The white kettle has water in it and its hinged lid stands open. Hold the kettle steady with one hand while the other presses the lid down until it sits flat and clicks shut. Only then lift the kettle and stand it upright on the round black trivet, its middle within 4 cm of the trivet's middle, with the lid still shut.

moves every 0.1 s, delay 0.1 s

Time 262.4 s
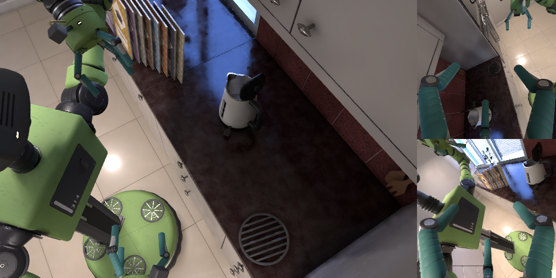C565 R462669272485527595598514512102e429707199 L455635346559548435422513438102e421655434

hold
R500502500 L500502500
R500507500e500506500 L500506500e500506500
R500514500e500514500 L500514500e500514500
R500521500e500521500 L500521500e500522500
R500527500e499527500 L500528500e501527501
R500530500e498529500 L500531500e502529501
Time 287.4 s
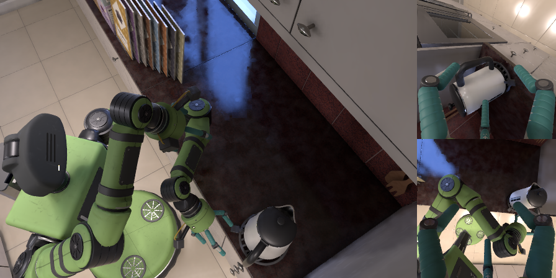C565 R489681338544587523586466462102e444669268 L510745280554568451421561496102e492722374

hold
hold
hold
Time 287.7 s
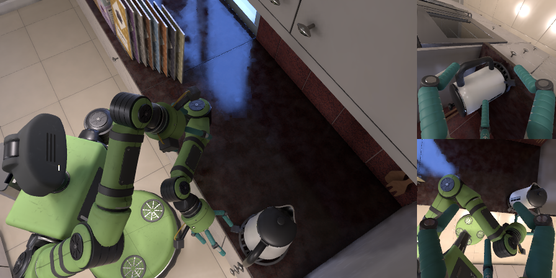C565 R489681338544587523586466462102e444669268 L510745280554568451421561496102e492722374

done
